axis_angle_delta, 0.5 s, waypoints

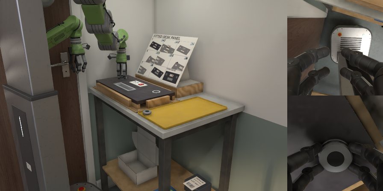R 538 134 71, 0 0 -100, 76 65 0, 40, tips 19 -27 146, 18 29 146, -18 28 146, -18 -26 146. L 242 179 154, 0 0 -100, 0 -100 0, 16, tips 18 16 146, 18 -16 147, -18 -16 147, -18 16 147. Base. Camera -514 -1011 448, 70 64 -32, 67 -74 -1

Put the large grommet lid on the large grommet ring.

right position: 0.0 0.0 -0.1; rotation: 0.93 0.29 0.23 0.1; gripper: 5.2; thumb: -0.1 -0.7 0.0; index: 0.0 0.5 0.0; middle: 0.0 0.5 0.0; ring: 0.0 -0.7 0.0
left position: 0.0 0.0 0.0; gripper: 1.7; index: 0.0 0.0 0.0; middle: 0.0 0.0 0.0; ring: 0.0 0.0 0.0
base: 0.0 0.0 0.0
